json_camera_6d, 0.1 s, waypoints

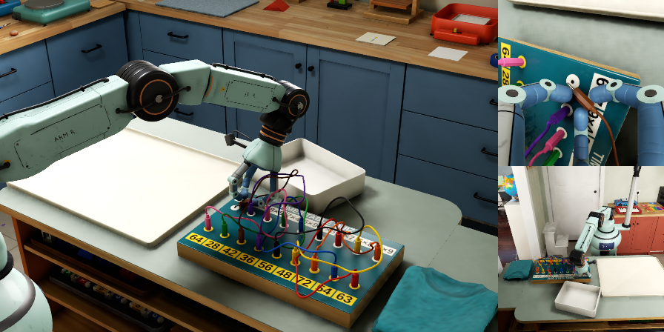R -11 80 1528, -39 90 18, 71 17 69, 23, tips 0 -20 133, 17 10 132, -17 10 133. Base. Camera 1669, -2 -87 -49
{"arm": {"position": [-0.011, 0.080, 1.528], "rotation": [-0.590, -0.392, 0.706, 0.708, 0.169, 0.685], "gripper": 0.023, "thumb": [0.000, -0.020, 0.133], "index": [0.017, 0.010, 0.132], "middle": [-0.017, 0.010, 0.133]}, "base": [0.000, 0.000, 0.000]}

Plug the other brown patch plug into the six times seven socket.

{"arm": {"position": [-0.011, 0.080, 1.528], "rotation": [-0.583, -0.394, 0.711, 0.713, 0.172, 0.680], "gripper": 0.023, "thumb": [0.000, -0.020, 0.133], "index": [0.017, 0.010, 0.133], "middle": [-0.017, 0.010, 0.133]}, "base": [0.001, 0.000, 0.000]}
